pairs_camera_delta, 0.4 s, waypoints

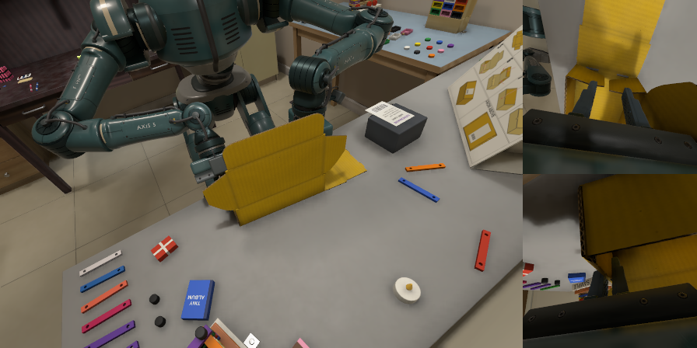R -66 70 572, 35 93 9, 92 -36 17, 8. L 117 -36 604, 13 71 69, 38 61 -70, 41. Base. Camera 1198, -14 -68 -72

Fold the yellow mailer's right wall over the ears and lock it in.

R: position x=-8 y=+7 z=-2 rotation rx=-0.2 ry=-0.1 rz=+1.3 grip=-8 | L: position x=+5 y=+12 z=+19 rotation rx=+1.6 ry=-0.2 rz=-0.3 grip=-1 | base forward=+0 left=+0 turn_left=+0.0
